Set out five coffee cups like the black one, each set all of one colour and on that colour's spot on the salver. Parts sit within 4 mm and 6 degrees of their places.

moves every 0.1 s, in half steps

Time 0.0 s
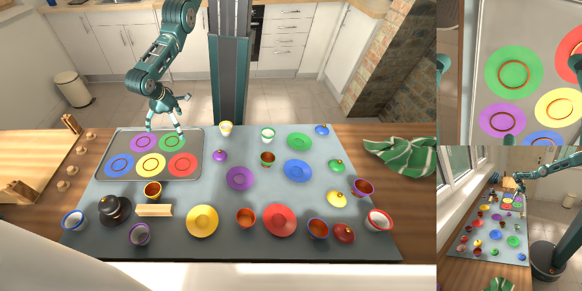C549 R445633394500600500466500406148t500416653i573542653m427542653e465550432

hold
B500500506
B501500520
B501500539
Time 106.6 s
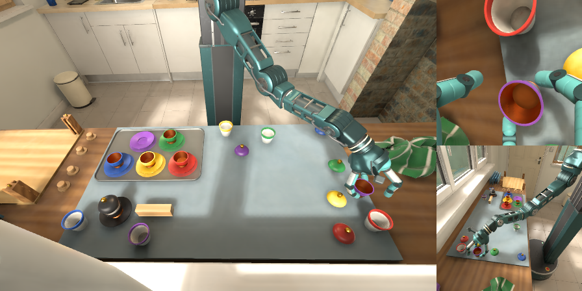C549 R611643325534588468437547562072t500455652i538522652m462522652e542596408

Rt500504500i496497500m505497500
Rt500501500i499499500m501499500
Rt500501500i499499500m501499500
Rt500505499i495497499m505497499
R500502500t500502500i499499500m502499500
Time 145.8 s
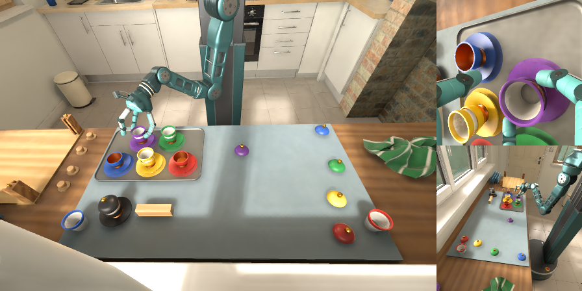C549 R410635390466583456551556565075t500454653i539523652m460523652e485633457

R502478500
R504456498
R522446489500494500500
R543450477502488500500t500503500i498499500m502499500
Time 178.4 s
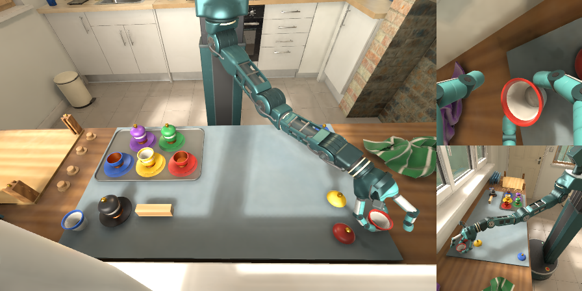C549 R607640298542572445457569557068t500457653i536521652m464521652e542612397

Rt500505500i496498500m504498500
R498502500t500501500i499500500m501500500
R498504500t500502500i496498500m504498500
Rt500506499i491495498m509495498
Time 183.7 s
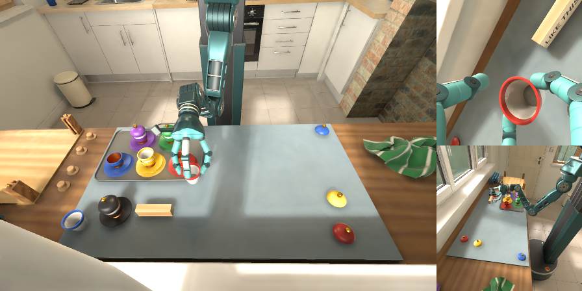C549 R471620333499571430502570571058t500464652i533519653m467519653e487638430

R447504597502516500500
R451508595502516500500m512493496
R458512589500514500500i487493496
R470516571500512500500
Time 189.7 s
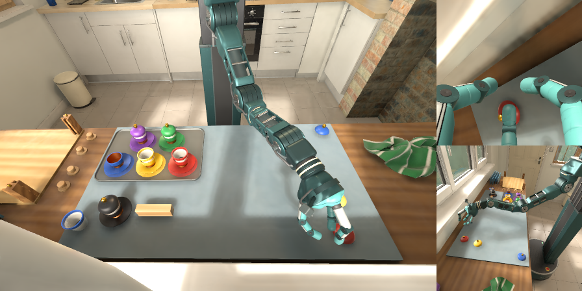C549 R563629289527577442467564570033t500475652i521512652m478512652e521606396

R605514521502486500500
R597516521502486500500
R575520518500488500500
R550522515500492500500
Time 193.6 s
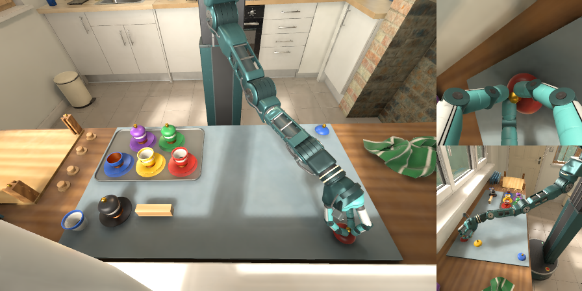C549 R583642294532578446460563567009t500491648i513508651m488507651e531600397

R462446507500504500500
R434446516500506500500
R411456524500510500500
R403464527500510500500
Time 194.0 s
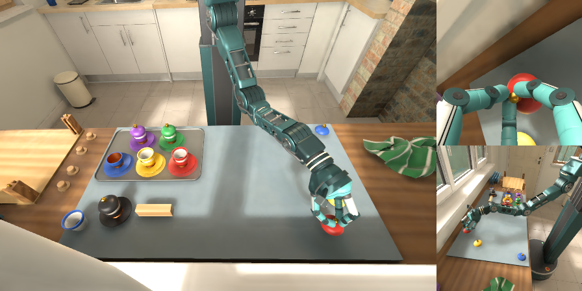C549 R568632297529578444464563569009t500491648i513508651m488507651e525611401

R399472529500510500500
R399476531500510500500
R399480535500510500500
R397482537500510500500
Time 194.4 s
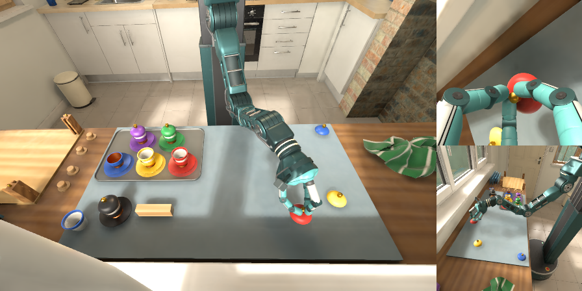C549 R547627304525578442469563571009t500491648i513508651m488507651e515621407

R399482539500510500500
R401482541500510500500
R403482545500510500500
R401482547500510502500
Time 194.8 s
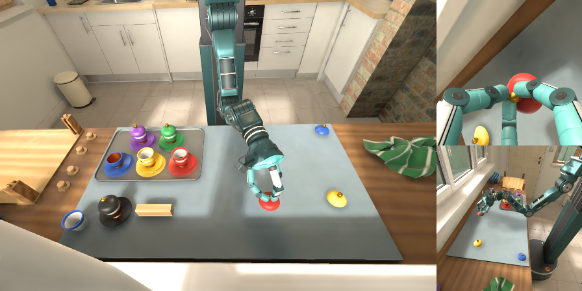C549 R527624312521578440475563573009t500491648i513508651m488507651e506628413

R403482549500510502500
R405482551500510500500
R407482553500512500500
R407482555502512500500
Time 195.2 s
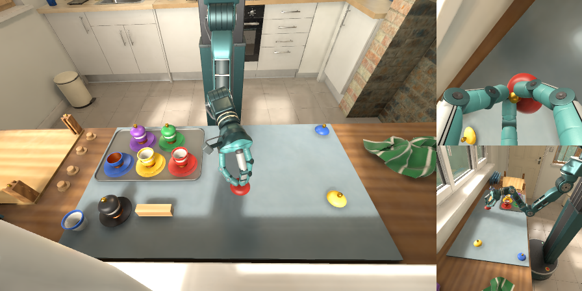C549 R507620323516577439481563575009t500491648i513508651m488507651e498632418

R410482556502514500500
R412482558500514500500
R414484562500514502500
R414482564502514502500
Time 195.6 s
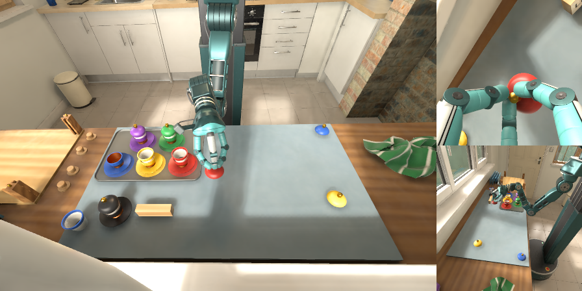C549 R488617335510577437488563576009t500491648i513508651m488507651e491635424

R414482566502516500500
R416484566500518500500
R418490570500518500500
R422496572502518500500
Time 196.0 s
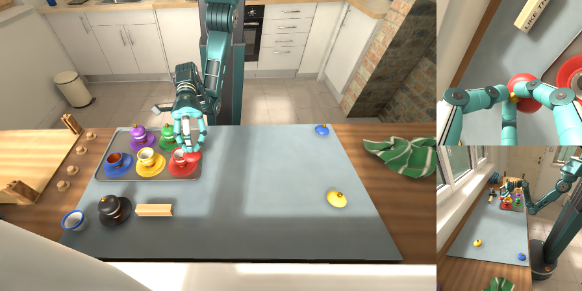C549 R470614349502577437498563577009t500491648i513508651m488507651e484637429

R426508568502520500500
R436522560502518500500
R455536543500512502500
R477538525500508502500
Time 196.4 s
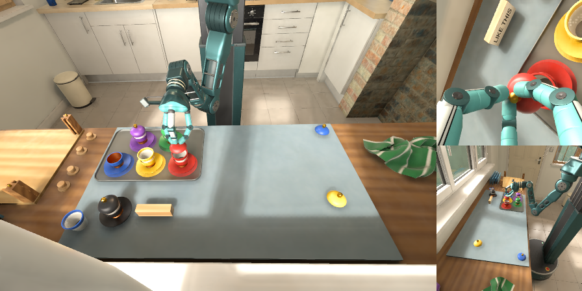C549 R458619360495577437506563577009t500491648i513508651m488507651e482640438

R492526510
hold
hold
hold
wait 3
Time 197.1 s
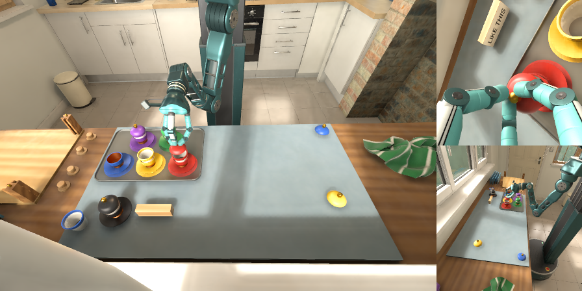C549 R458621360494578437507563577009t500491648i513508651m488507651e483641442

R500508500
R500518498
R500524500
R502522500
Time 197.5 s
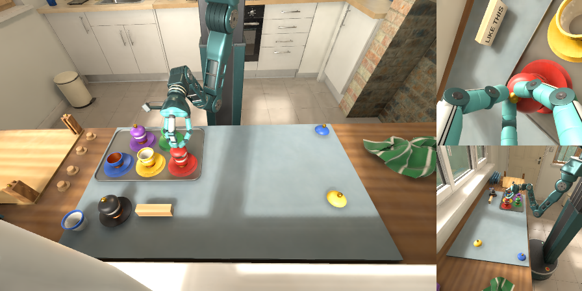C549 R458623360494578437507563577009t500491648i513508651m488507651e485642444

R500520500
R500516500
R500510500
R500506500
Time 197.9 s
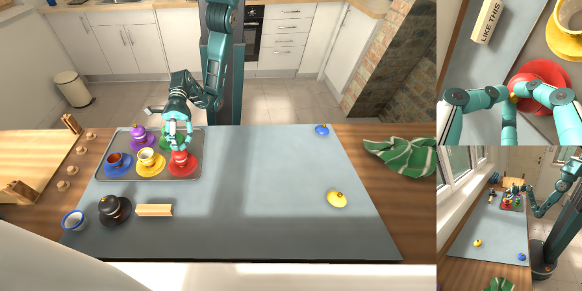C549 R458627360494578437507563577009t500491648i513508651m488507651e487643446

R500504500t500497501i495497497m505497497
Rt500491503i501501500m498501500
Rt500488504i506503501m493504501
Rt500490503i506504501m492504501
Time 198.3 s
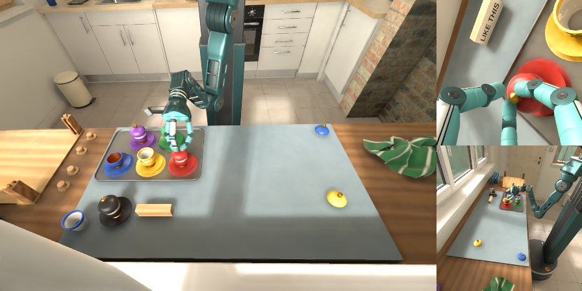C549 R458628360494578437506563577017t500483651i515509651m486508651e487643446

Ri506503501m493504501
Ri503502501m497502501
Ri501500500
hold
hold
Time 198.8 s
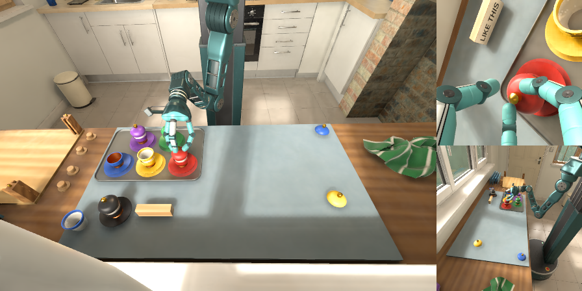C549 R458628360494578437507563577029t500478652i520511652m480512653e487643446

R500478500
R502458498
R514446486502496500500
R527452469502490500500t500499500
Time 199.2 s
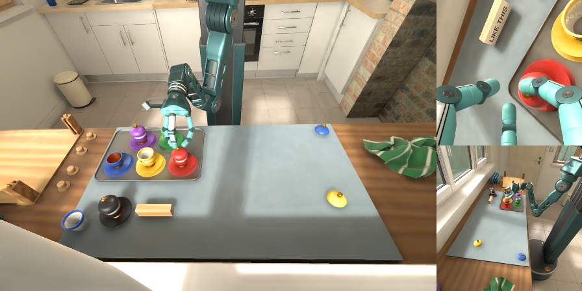C549 R459621359495578437506563578029t500478652i520511652m480512653e484641441

R549464447504482500500
R566482432506478500500
R578496424508476500500
R582504426508476500500t500499500i501501500
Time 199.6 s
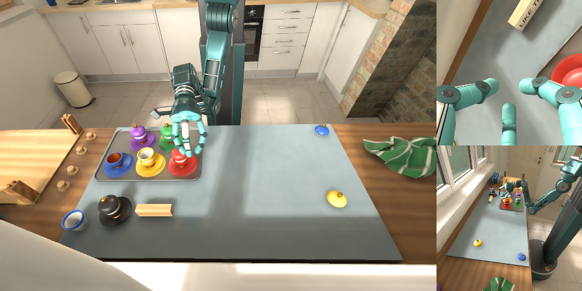C549 R474617345505581442493559581030t500477652i520511652m480512653e483636428

R586508428508474500500
R586512434508474502500m499501499
R590512438508476502500
R592512439508476502500t500499500m499501500
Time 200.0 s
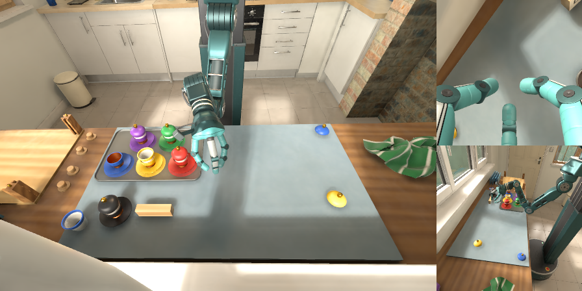C549 R493619332514585449478553582032t500476652i521512652m479512652e489631418

R596512443510476504500
R599514449510476504500i501501500
R601512455510478504500
R603512459510478504500
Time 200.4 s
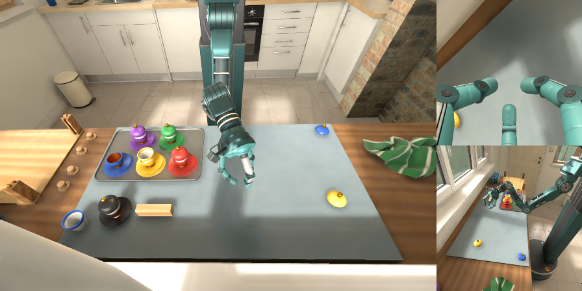C549 R511622323518588457464547581033t500475652i522512652m478512653e497625409

R605512465510478504500
R607514469510478506500
R607512475508478506500
R608512481508478506500
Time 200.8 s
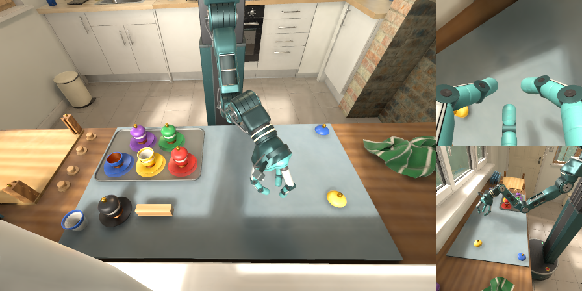C549 R536625316521592468448538577033t500475652i522513652m478512653e507618402

R608512487508478506500
R610512491508478506500
R612512495506478504500
R612512501506478504500
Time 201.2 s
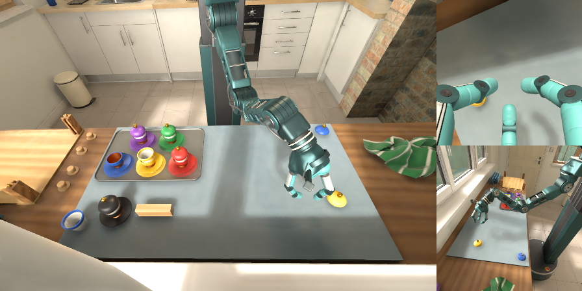C549 R559628315521595477435531570033t500475652i522513652m478512653e518609398

R610514507506480506500
R608514509506480506500
R604516513504482504500
R594518515504482502500
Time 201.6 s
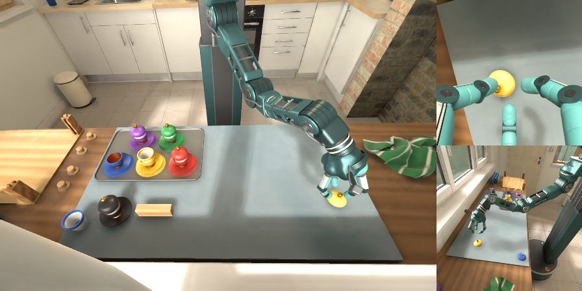C549 R578631318520597483426526562033t500475652i522513652m478512653e529600396

R574522514502486502500
R550520509500492502500
R524514505500496500500
R508504502
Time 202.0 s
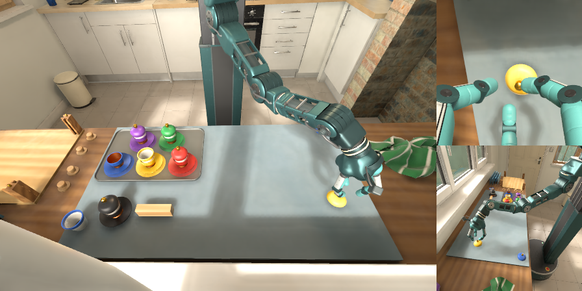C549 R590635320519597486421524557033t500475652i522513652m478512653e536595396

hold
hold
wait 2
R498500500
hold
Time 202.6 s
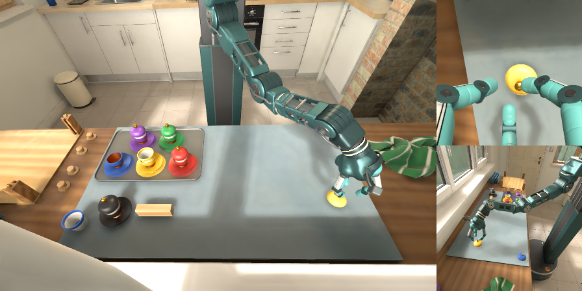C549 R590635320520597486421524557033t500475652i522513652m478512653e535595396

hold
hold
R500510500
R500520500
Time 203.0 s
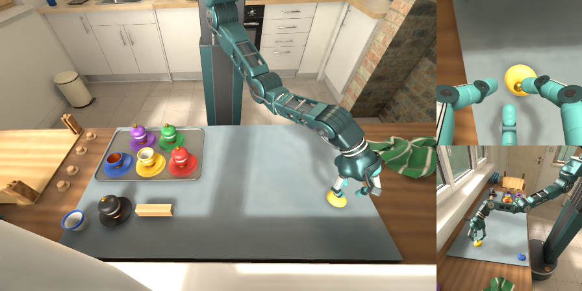C549 R589636320520597486421524557033t500475652i522513652m478512653e535596396

R500532500
R500534500
R500532502
R500526500t500502500i498499500m502499500
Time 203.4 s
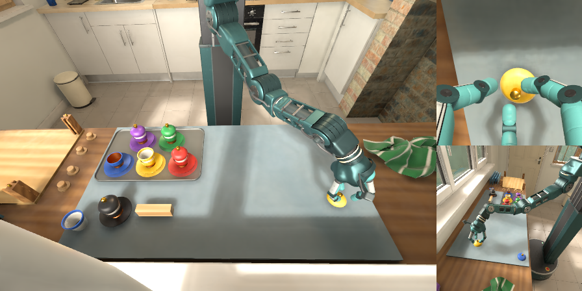C549 R589642320520597486421524557033t500475652i522513652m479512653e535597397

R500516500t500503499i497498499m504498498
R500508500t500506498i493496497m508495497
R500502500t500501500i499500500m501499500
Rt500502499i497498499m503498499
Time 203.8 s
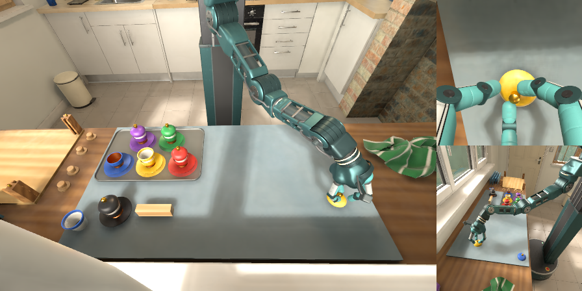C549 R590644320520597486421524557024t500479652i518510651m483510651e535598397

R500500500t500498501i502501502m496502502
Rt500503501i498499501m502499501
Rt500502501
Rt500503501i497498501
Rt500503499i496498498m504498498
Rt500501500i499499500m501500500
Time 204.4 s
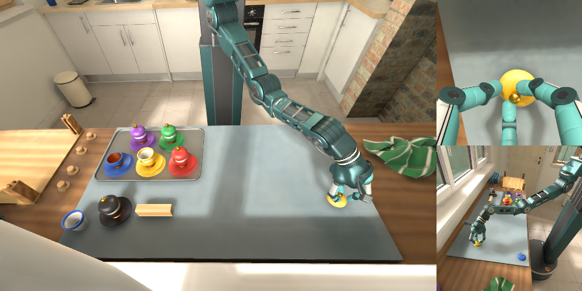C549 R590644320520597486421524557019t500482652i516509652m485509652e535598397

hold
R500500500t500504501i498499501m503498501
R500502500t500504500i497498500
Rt500502499i498499499m502499499
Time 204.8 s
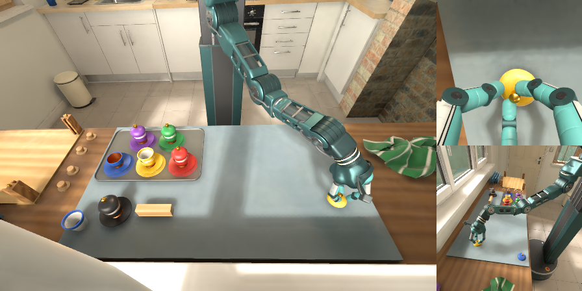C549 R590644320520597486421524557016t500484653i515509652m486508653e535598397

R500504500t500503498i495497497m505497497
Rt500505497i491495495m509495494
Rt500506497i490494495m510494494
hold
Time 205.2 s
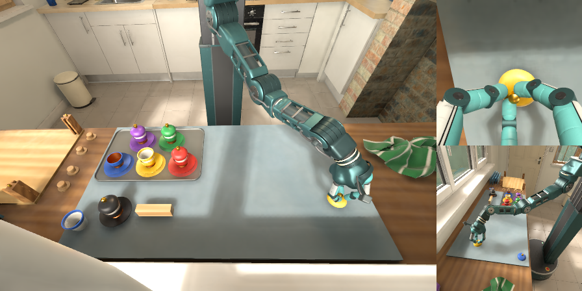C549 R590645320520597486421524557010t500490650i513508651m488507651e535598397

hold
R496480502
R488458502500502500500
R464442509500504500500
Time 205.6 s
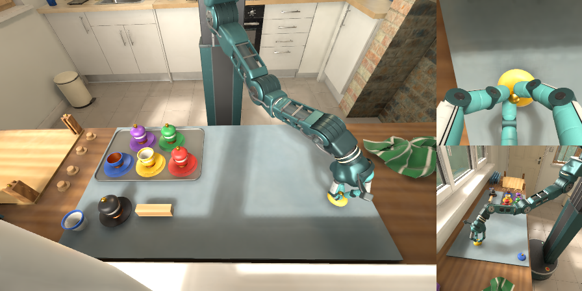C549 R589641320520597486422524557009t500491649i513508652m488507651e534598397

R436440518500508500500
R411450524500512500500
R399462527500514500500
R393474527502516502500
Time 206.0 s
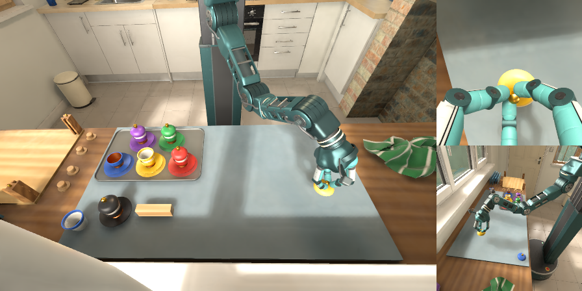C549 R573631324519597483426525563009t500491649i513508652m488507651e527608400

R393480529502516502500
R393484529502516500500
R391484529502518500500
R391484529502518500500
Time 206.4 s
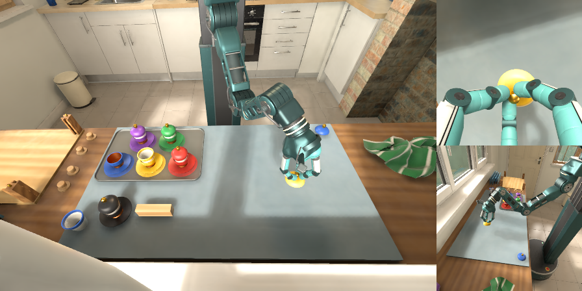C549 R551627330517597482434525571009t500491649i513508652m488507651e516616403

R391484529502518502500
R391486529502520502500
R391484527502522502500
R393484527502522500500
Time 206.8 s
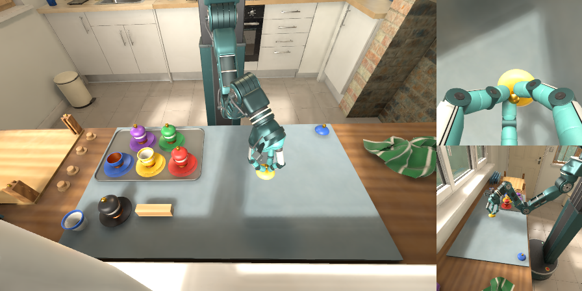C549 R528624335514597480445524580009t500491649i513508652m488507651e506621405

R393482527500522500500
R393484529500522500500
R391484529500524502500
R393484527502524502500
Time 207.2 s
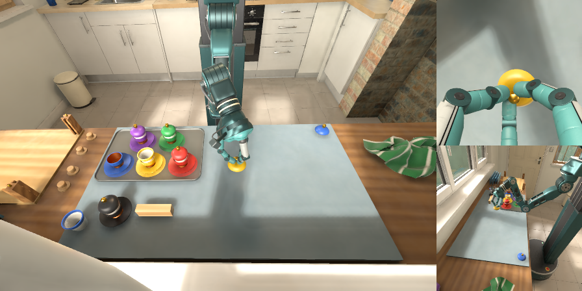C549 R508620340512597478457525587009t500491649i513508652m488507651e495623407

R393484527502526502500
R395484527500526500500
R393482529500526500500
R393482529500526500500
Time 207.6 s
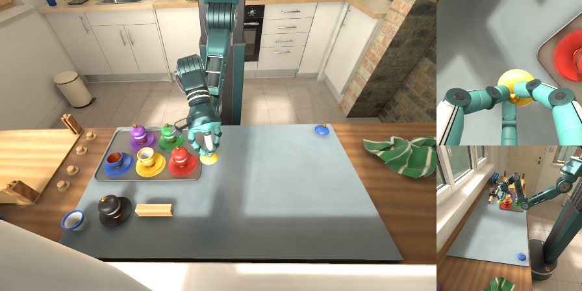C549 R486617345507597476473525593009t500491649i513508652m488507651e484622408

R395482529502526502500
R395484527502526502500
R393484527500526500500
R393486529500526500500
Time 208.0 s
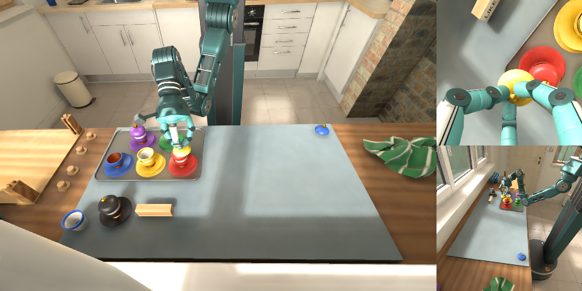C549 R461613351502597476493524597009t500491649i513508652m488507651e472620410

R393486529500526502500
R393492529500526502500
R395502527500526502500
R405522525500522500500
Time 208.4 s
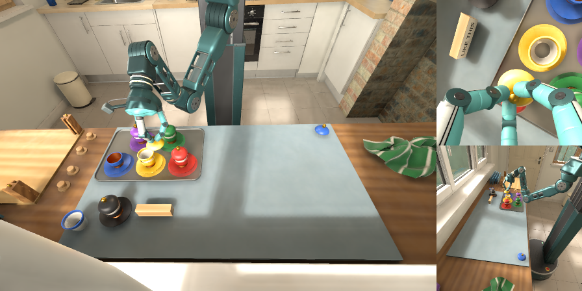C549 R439612357497597476511524596009t500491649i513508652m488507651e462617414

R421538520500518500500
R446548515500512500500
R472544507500506502500
R492528502
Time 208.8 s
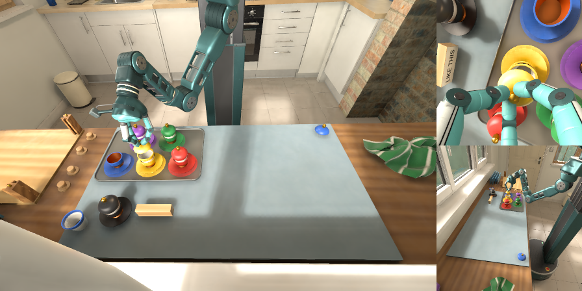C549 R426620360496597476520524595009t500491649i513508652m488507651e459621420

hold
hold
hold
hold
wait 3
